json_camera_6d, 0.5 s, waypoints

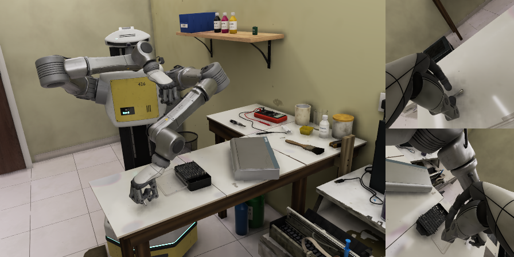R -97 -92 1291, 6 93 36, 71 22 -67, 0, tips 19 45 119, 21 57 119, 7 48 71, -11 45 63. L -164 256 1127, 6 93 36, 87 -22 43, 4, tips 17 -36 122, 19 -66 124, 7 -46 80, -11 -43 71. Base. Camera 649, -6 -93 -36
{"right": {"position": [-0.097, -0.092, 1.291], "rotation": [0.706, -0.293, 0.645, 0.706, 0.215, -0.675], "gripper": 0.000, "thumb": [0.019, 0.045, 0.119], "index": [0.021, 0.057, 0.119], "middle": [0.007, 0.048, 0.071], "ring": [-0.011, 0.045, 0.063]}, "left": {"position": [-0.164, 0.256, 1.127], "rotation": [-0.481, -0.291, 0.827, 0.875, -0.223, 0.430], "gripper": 0.004, "thumb": [0.017, -0.036, 0.122], "index": [0.019, -0.066, 0.124], "middle": [0.007, -0.046, 0.080], "ring": [-0.011, -0.043, 0.071]}, "base": [0.000, 0.000, 0.000]}

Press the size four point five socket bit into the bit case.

{"right": {"position": [-0.097, -0.092, 1.291], "rotation": [0.706, -0.293, 0.645, 0.706, 0.215, -0.675], "gripper": 0.000, "thumb": [0.020, 0.048, 0.118], "index": [0.022, 0.054, 0.119], "middle": [0.007, 0.049, 0.066], "ring": [-0.011, 0.047, 0.059]}, "left": {"position": [-0.163, 0.268, 1.132], "rotation": [-0.482, -0.289, 0.827, 0.874, -0.221, 0.432], "gripper": 0.004, "thumb": [0.017, -0.036, 0.123], "index": [0.019, -0.065, 0.124], "middle": [0.007, -0.046, 0.079], "ring": [-0.011, -0.043, 0.071]}, "base": [0.000, 0.000, 0.000]}
